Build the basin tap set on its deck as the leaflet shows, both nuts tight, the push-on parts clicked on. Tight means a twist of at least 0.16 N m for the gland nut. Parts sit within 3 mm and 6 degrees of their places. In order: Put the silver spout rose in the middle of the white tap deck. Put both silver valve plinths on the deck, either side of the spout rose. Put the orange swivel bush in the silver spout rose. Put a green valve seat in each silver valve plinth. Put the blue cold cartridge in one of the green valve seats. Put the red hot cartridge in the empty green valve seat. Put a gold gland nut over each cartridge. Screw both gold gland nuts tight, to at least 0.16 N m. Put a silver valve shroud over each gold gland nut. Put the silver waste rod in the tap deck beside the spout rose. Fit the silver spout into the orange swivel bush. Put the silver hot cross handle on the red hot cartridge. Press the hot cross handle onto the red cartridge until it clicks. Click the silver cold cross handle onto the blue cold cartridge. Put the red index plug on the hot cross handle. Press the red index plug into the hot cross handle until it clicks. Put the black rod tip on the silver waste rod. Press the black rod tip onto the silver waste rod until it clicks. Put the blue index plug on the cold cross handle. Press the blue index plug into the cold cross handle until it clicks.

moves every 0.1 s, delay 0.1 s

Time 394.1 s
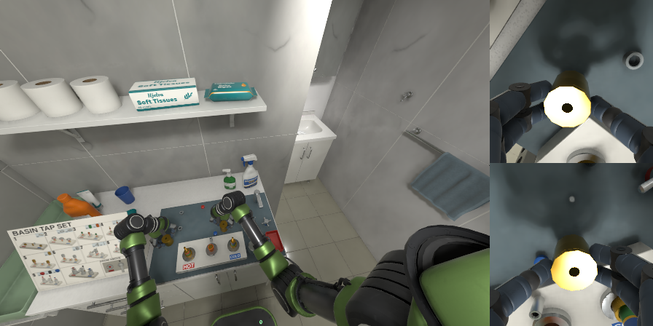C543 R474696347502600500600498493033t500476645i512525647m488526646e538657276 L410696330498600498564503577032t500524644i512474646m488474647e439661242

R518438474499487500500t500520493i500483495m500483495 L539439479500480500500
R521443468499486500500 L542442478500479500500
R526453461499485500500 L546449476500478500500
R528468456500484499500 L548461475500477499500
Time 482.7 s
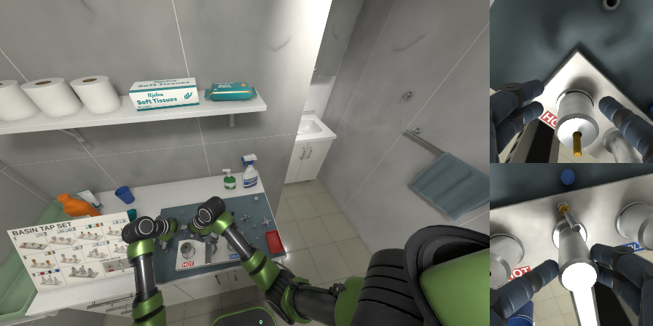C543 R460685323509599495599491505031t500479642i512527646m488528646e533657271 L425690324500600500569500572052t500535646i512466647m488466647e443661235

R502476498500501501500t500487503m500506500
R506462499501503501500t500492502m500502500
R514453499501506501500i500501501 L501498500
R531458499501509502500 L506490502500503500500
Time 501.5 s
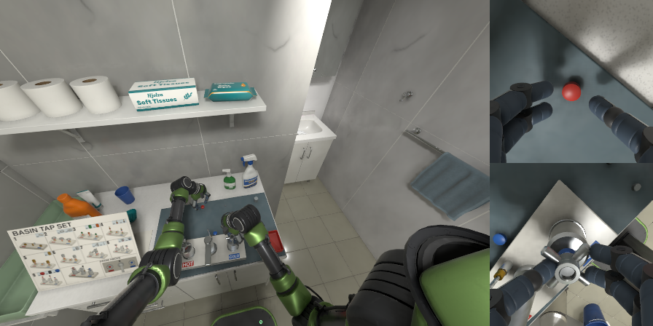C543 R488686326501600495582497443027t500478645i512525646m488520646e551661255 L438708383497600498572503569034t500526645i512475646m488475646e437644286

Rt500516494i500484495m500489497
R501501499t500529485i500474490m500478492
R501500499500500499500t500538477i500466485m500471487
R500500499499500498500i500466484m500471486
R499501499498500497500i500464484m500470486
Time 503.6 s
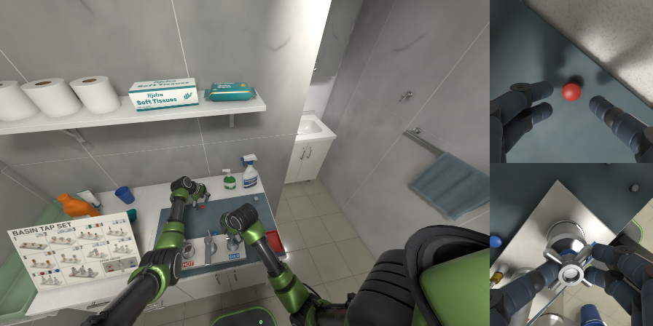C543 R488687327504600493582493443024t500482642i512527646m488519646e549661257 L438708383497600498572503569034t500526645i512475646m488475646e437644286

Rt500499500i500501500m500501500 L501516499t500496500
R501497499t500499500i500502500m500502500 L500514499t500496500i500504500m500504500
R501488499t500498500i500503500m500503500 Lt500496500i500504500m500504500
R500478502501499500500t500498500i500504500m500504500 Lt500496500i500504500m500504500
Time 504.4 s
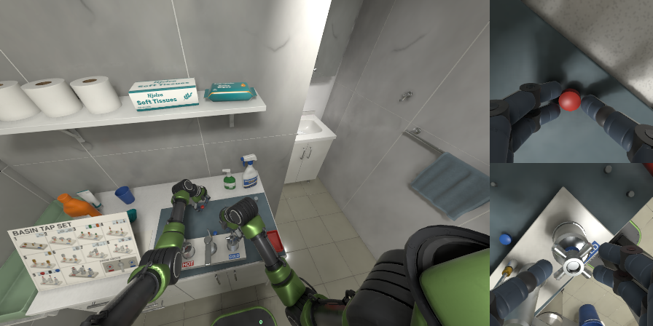C543 R487679333504600494584493447048t500469644i512535647m488532646e544660266 L438713383497600498572503569016t500517645i512483646m488484646e437643287

R494519563502491500500t500497501 Lt500501500i500499500m500504500
R495526561502491501500 L500498498t500499500i500501500m500499500
R495531558502491501500 L500491495t500495498i500503499m500502499
R495536555503491501500 L500482489t500491497i500507498m500505498
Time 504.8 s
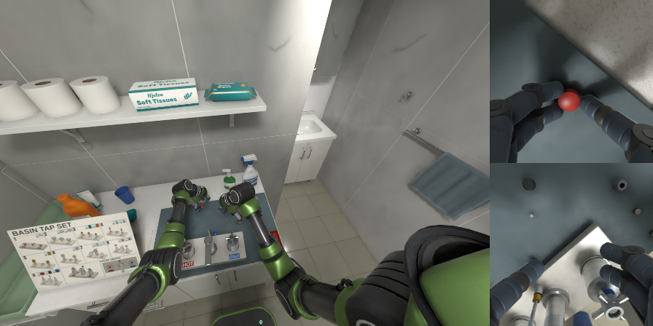C543 R485685353505600495589494455054t500464645i512535647m488535646e538657278 L438713383497600498572503569015t500516646i512484647m488485647e438644286

R495543550503491501500 L500470475500501500500t500492497i500506498
R496547543503491501500 L499462460500502500500i500506498
R498545530502493501500 L498459448i500507498m500506498
R499539518 L498458442500502500500t500492497i500508497
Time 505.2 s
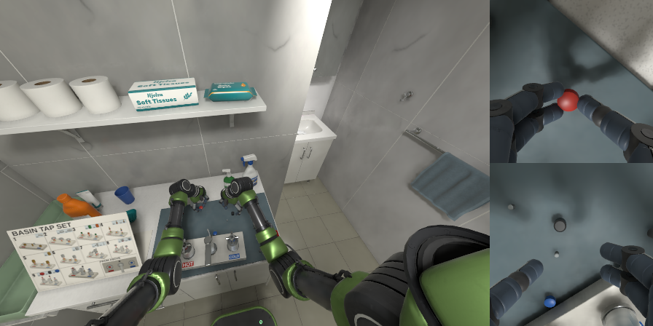C544 R483699369504600498593495464054t500464645i512535647m488535646e535653287 L438704375498600499573503569012t500514645i512485646m488486646e438650275

R500526507 L498460439499502500500m500508497
R500514502501499500500 L498461438499503500500t500491496i500509497
L498463438i500508497
R500501499 L498465437499503500500
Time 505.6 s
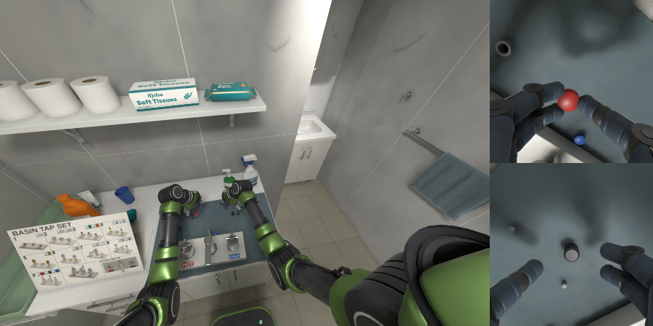C543 R483707372504600499594496467054t500464645i512535647m488535646e535652289 L437692356497600499574503567011t500514645i512485646m488486646e439657260

L498467436t500491497
L498469435499503500500
L498471434499503500500
L498476435
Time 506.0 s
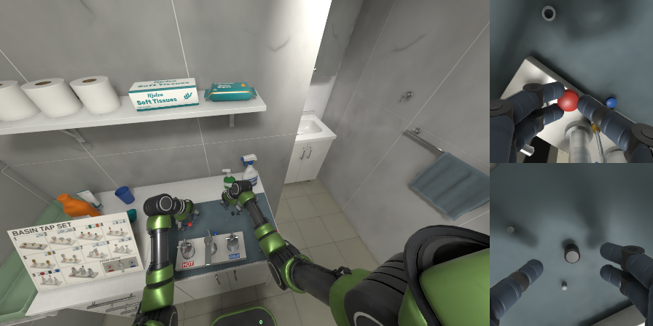C543 R483707372504600499594496467054t500464645i512535647m488535646e535652289 L436681337497600499576503565011t500514645i512485646m488486646e441660246

L498487445499502500500
L499498459
L500504476
L500504488
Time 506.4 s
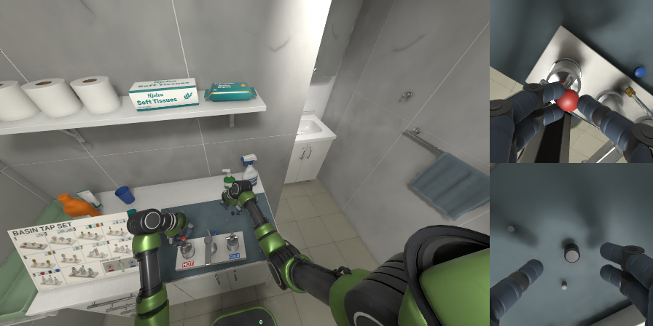C543 R483707373504600499594496467054t500464645i512535647m488535646e535652290 L435677320497600499577503563011t500514645i512485646m488486646e443661235

hold
hold
hold
hold
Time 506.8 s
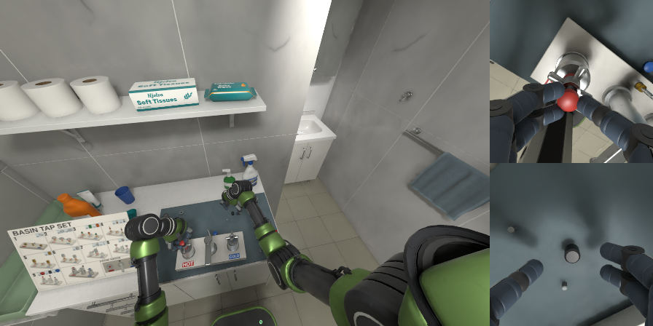C543 R483707373504600499594496467054t500464645i512535647m488535646e535652290 L435678318497600498578503563011t500514645i512485646m488486646e444661234

Rt500505500i500492500m500492501 L501500499500501501500
Ri500490500m500490501 L501502500499501503500
Rt500505500i500495500m500495500 L501504501
Rt500505500i500495500m500495500 L501506501
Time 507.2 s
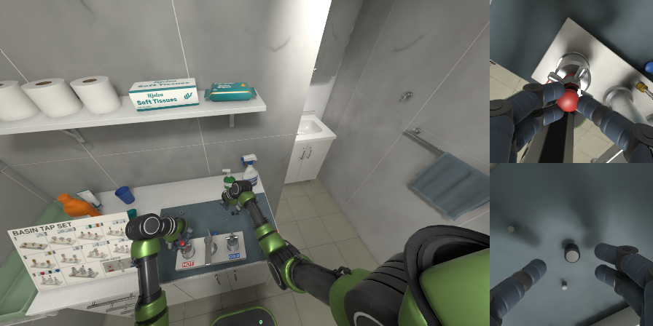C543 R483707373504600499594496467043t500468645i512528647m488528647e535652290 L435679319496600498578505562011t500514645i512485646m488486646e444661234

Rt500505500 L501507500500500501500
Rt500502500i500498500m500498500 L500507499
Rt500505499i500495499m500495499 L500505498
Rt500502500i500498500m500498500
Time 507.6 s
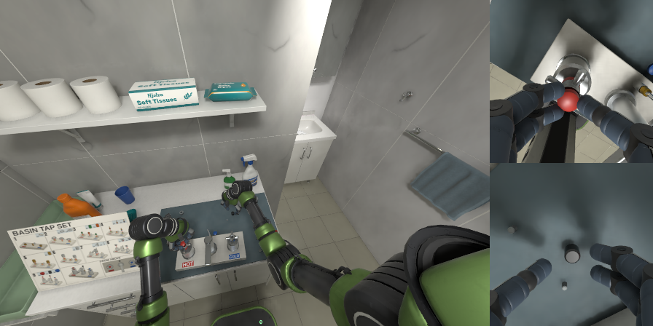C543 R483707372504600499594496467035t500473645i512525647m488525647e535652290 L435681319495600497578506562011t500514645i512485646m488486646e444661233

Rt500501500i500500501m500501500
Ri500502500m500502500 L501500499
Ri500501500
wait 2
L500499499500501500500t500494498i500507498m500506498
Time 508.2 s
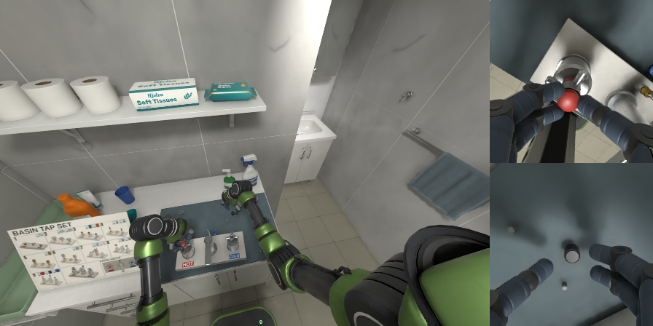C543 R483707372504600499594496467034t500474645i512525647m488525646e535652290 L435681319495600497578506562011t500514645i512485646m488486646e444661233

L500499499500502500500t500498499i500502499m500502499
L500500500500501500500t500501500i500499500m500499500
Lt500502500i500498500m500498500
L501500499500499500500t500503500i500497500m500497500
L501498499501499500500t500504500i500496500m500496500
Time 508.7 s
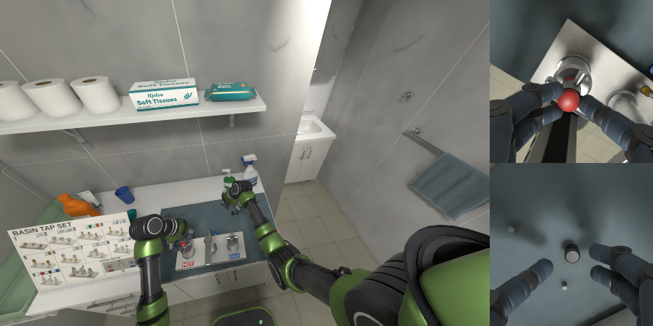C543 R483707372504600499594496467034t500474645i512525647m488525646e535652290 L435681319495600497579506562015t500516645i512483646m488485646e444661234

L500490498502499497500t500509500i500491500m500490500
L498483497503500495500i500493500m500492500
L488483490503500495500t500506500
L480490483
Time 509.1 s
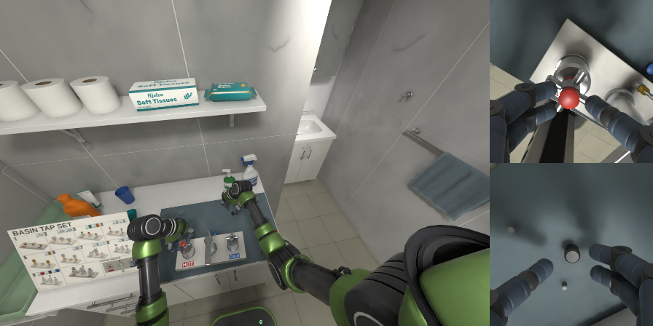C543 R483707372504600499594496467034t500474645i512525647m488525646e535652290 L435678319498600499578502562031t500524645i512476646m488476646e444661234

L480499483
L488507489
L496514495
L501518499
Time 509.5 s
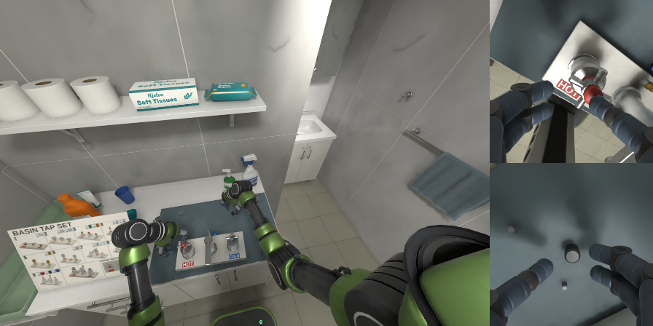C543 R483707373504600499594496467034t500474645i512525647m488525646e535652290 L430678315500600501578500562033t500525645i512475646m488475646e445661231

L502516499499500500500
L501515499t500503502
Lt500505503
Lt500506504
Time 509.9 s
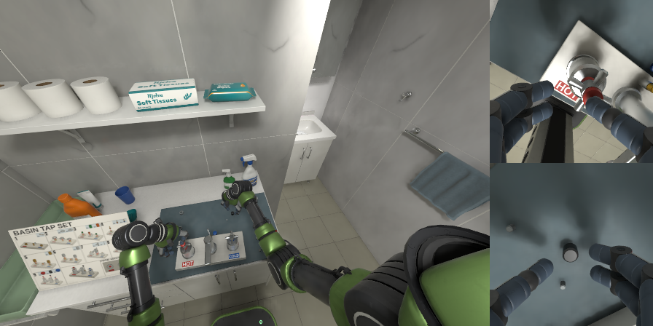C543 R483707373504600499594496467034t500474645i512525647m488525646e534652291 L430679316501600503578498562030t500522643i512475646m488475646e444661231

Lt500508504
Lt500509505
R499504500t500504500i500495500m500496500 L499507498498500502500t500511505i500499500m500499500
R498511501500500501500 L500497499499500501500t500511505
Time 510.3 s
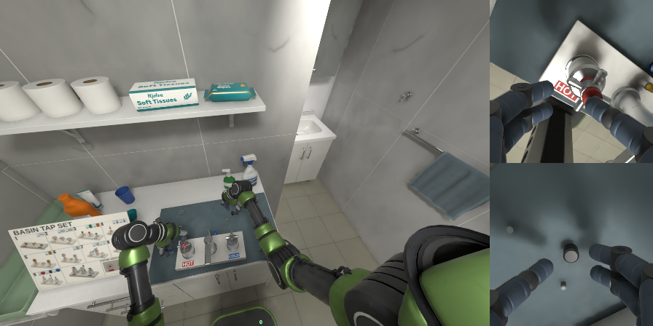C543 R483707373504600499594496467034t500474645i512525647m488525646e534652291 L430679316502600503578497562030t500522643i512475646m488475646e444661232

R497517501t500504500i500495500m500496500 L497487501500499501500t500511504
R498517501t500504500i500495500m500496500 L491479504500498501500t500509503
R499513500t500504500i500495500m500496500 L482473507499495501500t500504501
Rt500504500i500495500m500496500 L472473508499491501500t500496498
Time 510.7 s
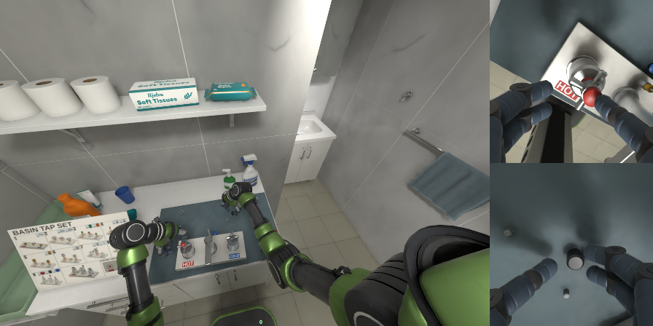C543 R483712373503600499594496467023t500479645i512519647m488520646e535652290 L429675316501600503578497563042t500533648i512474647m488474646e444661234

Rt500504500i500495500m500496500 L464479510498488501500t500494497
R501500498t500504500i500495500m500496500 L457486512498488501500t500494498
Rt500504500i500495500m500496500 L459493512498491501500
Rt500504500i500495500m500496500 L468500510499497501500
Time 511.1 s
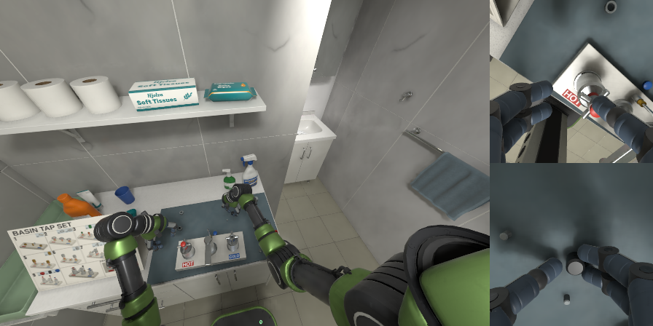C543 R482714373503600499594497467014t500484645i512513647m488516646e535652290 L417669319501600501570499572036t500528646i512474647m488474646e438660244

Rt500504500i500495500m500496500 L480503506
Rt500501500i500499500m500499500 L491503503500502501500
Rt500503498i500497498m500497498
Rt500507497i500494497m500494498
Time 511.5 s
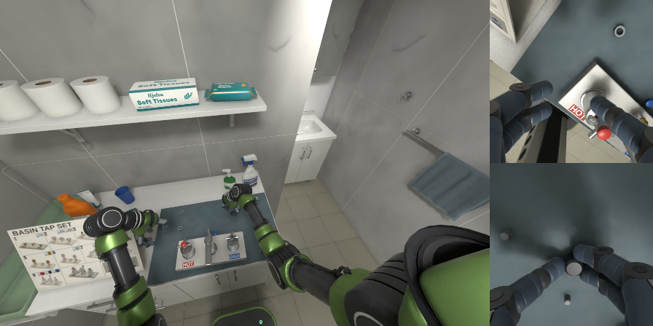C543 R483714373503600499594497467010t500486646i512511647m488514647e535652290 L410670321500600500569500572035t500527646i512474647m488474646e436660246

R500495498500499500500t500509496i500493497m500493497
R498486496
R494474488500498500500
R488462478500498500500t500508497
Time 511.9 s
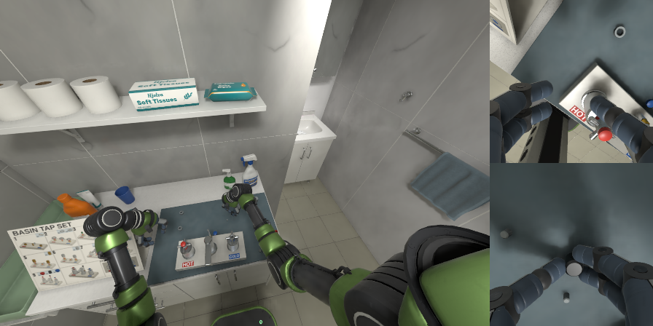C543 R482711372503600499595497468008t500487645i512510646m488514646e535652289 L410670322500600500569500572035t500527646i512474647m488474646e436660246

R482454468500497500500
R477450462500497500500
R475451458500496500500
R475452456500496500500
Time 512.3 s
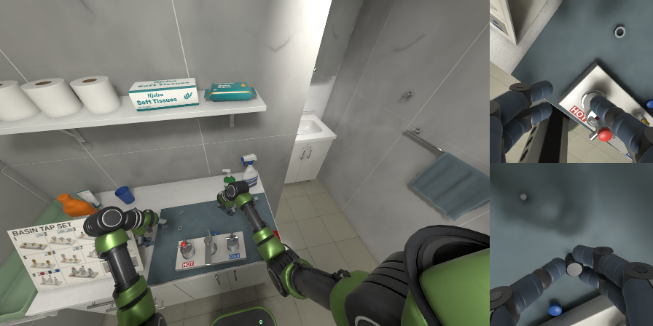C543 R476698363503600499596497471008t500487645i512510646m488514646e534654284 L410670322500600500569500572035t500527646i512474647m488474646e436660246

R474454456500496500500
R474455455499497500500
R472458453499497500500
R471460452499496500500
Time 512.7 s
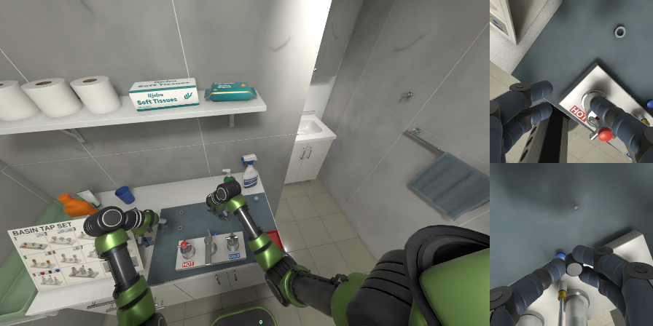C543 R468683349503600500597497475008t500487645i512510646m488514646e532655280 L410670322500600500569500572035t500527646i512474647m488474646e436660246

R473470455
R479485464500497500500
R486497475
hold
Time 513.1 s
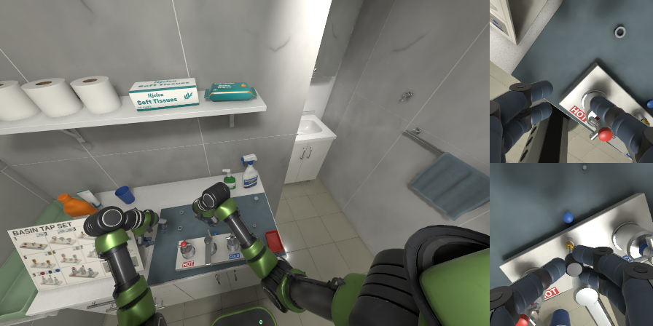C543 R460674336504600500598496478008t500487645i512510646m488514646e529655277 L410670322500600500569500572035t500527646i512474647m488474646e436660246

hold
hold
R501500499
hold
hold
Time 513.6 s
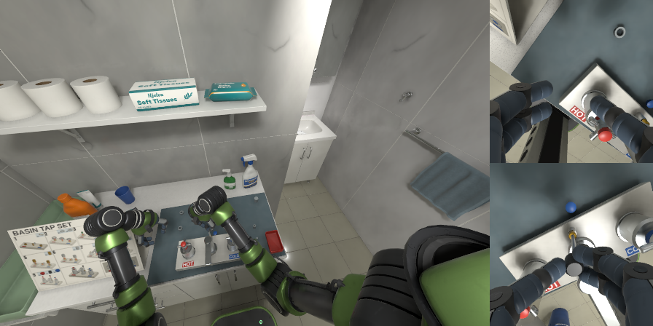C543 R458675334504600500598496479008t500487645i512510646m488514646e529655276 L410670322500600500569500572035t500527646i512474647m488474646e436660246

hold
hold
R502500499
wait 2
R502500500499500500500
R503502500498500499500
R504504501497500498500
R503506501
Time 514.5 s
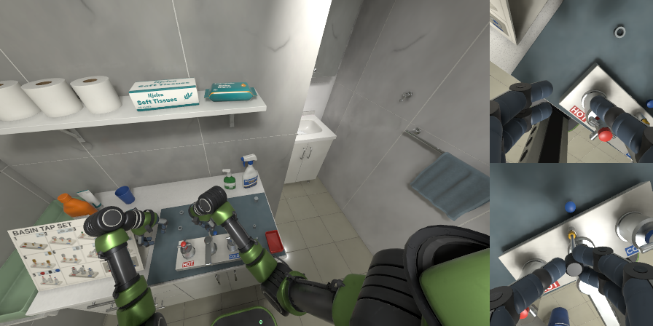C543 R459675334504600498598496479008t500487645i512510646m488514646e529655277 L410670322500600500569500572035t500527646i512474647m488474646e436660246

R502507500
R501507499
R501507499m500492497
R501507499
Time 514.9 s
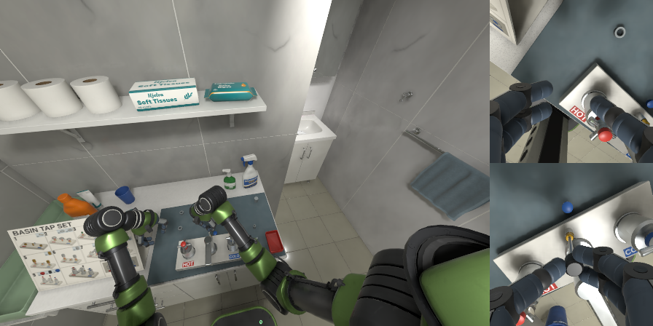C543 R459678334506600497598494479008t500487645i512510646m488514646e529655277 L410670322500600500569500572035t500527646i512474647m488474646e436660246

R501505499
hold
hold
Rt500506498i500495498m500494498
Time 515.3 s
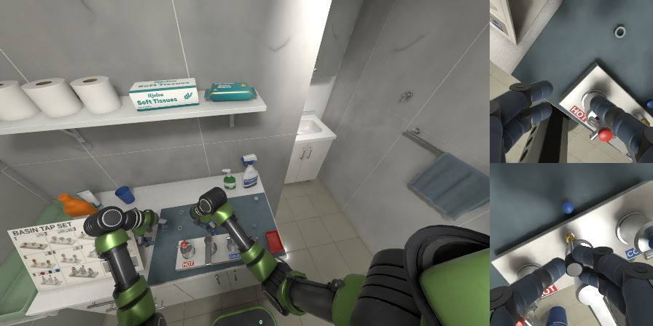C543 R459679335505600497598494479008t500487645i512510646m488513646e530655276 L410670322500600500569500572035t500527646i512474647m488474646e436660246

R501500499500501500500t500502499i500498499m500498499
Rt500499500i500501500m500501500
R501500499500500500500t500498500i500502500m500502500
R501500499500499500500t500497500i500503500m500503500
R502499499t500496500i500504500m500504500
R502490499502499503500t500489500i500514500m500511500
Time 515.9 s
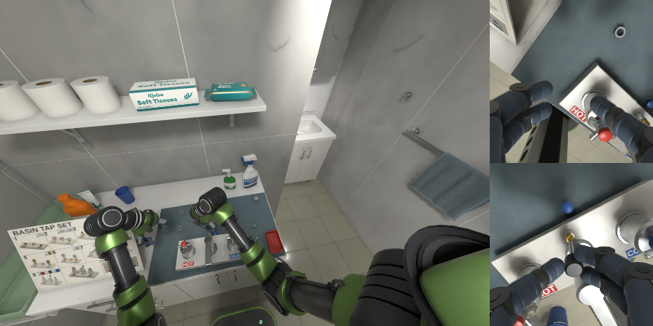C543 R459679334506600497598494479013t500484645i512512646m488516646e530655276 L410670322500600500569500572035t500527646i512474647m488474646e436660246

R504481498503500506500t500491500m500508500
R515481495503500506500i500510500
R526488492
R526497493t500499500
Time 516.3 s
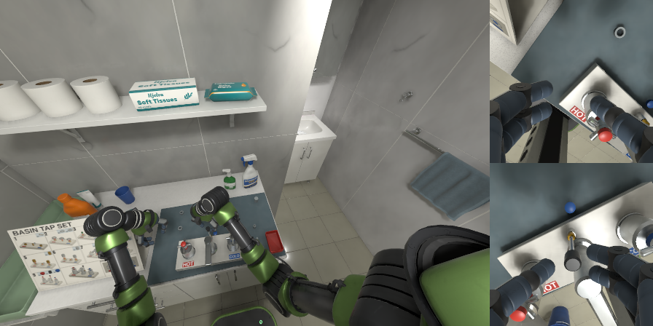C543 R461675334501600499598499479033t500475645i512524646m488524646e533657274 L410670322500600500569500572035t500527646i512474647m488474646e436660246

R518502495
R508504498
R503507499
R501512499
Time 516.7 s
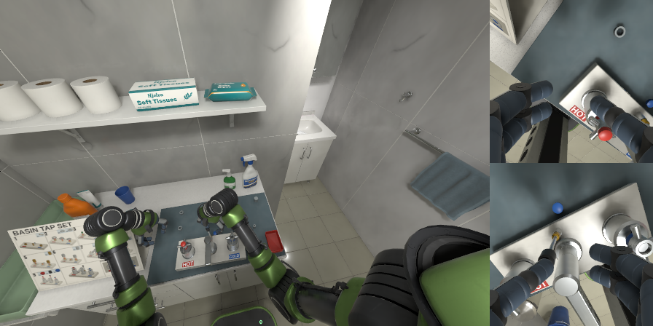C543 R466675333500600500598500479034t500474645i512525646m488524646e535658272 L410670322500600500569500572035t500527646i512474647m488474646e436660246

R501517499t500499501
R502518498500500499500
R504516498 L501500499
R505510499t500494503
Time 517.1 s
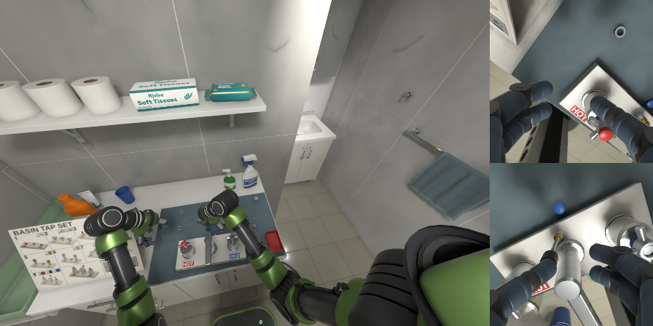C543 R465677333498600501598502479029t500479643i512525646m488524646e536658272 L410670322500600500569500572035t500527646i512474647m488474646e436660247

R505505499t500492504
R505501499t500490505
R504498499t500490504
R503496498t500491503
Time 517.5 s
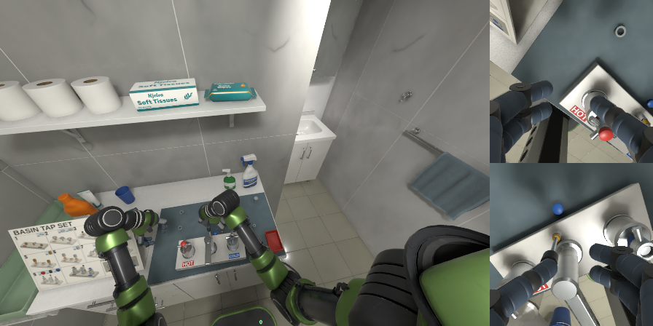C543 R466676333498600500598502479031t500477644i512525646m488524646e536658272 L410670322500600500569500572035t500527646i512474647m488474646e436660247

R503494498t500493502
Rt500496501
Rt500500501
Rt500505498
